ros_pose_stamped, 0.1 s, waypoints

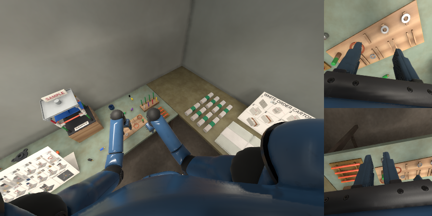R 440 -18 188, 8 4 -100, -48 88 0, 22. L 527 197 117, 11 3 -99, 13 99 4, 63. Base. Camera 102 -14 902, 58 -11 -81, -19 -98 0
right_pose: {position: {x: 0.4396, y: -0.0182, z: 0.1877}, orientation: {x: -0.245, y: 0.969, z: 0.009, w: 0.043}}
right_gripper: {position: 0.0220}
left_pose: {position: {x: 0.5272, y: 0.1972, z: 0.1174}, orientation: {x: 0.067, y: 0.996, z: 0.018, w: 0.055}}
left_gripper: {position: 0.0634}
base: {forward: 0.0000, left: 0.0000, turn_left: 0.000}

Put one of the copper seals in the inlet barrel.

right_pose: {position: {x: 0.4401, y: -0.0186, z: 0.1882}, orientation: {x: -0.249, y: 0.967, z: 0.010, w: 0.043}}
left_pose: {position: {x: 0.5629, y: 0.1576, z: 0.0755}, orientation: {x: 0.087, y: 0.995, z: 0.012, w: 0.047}}
base: {forward: 0.0000, left: -0.0001, turn_left: 0.000}
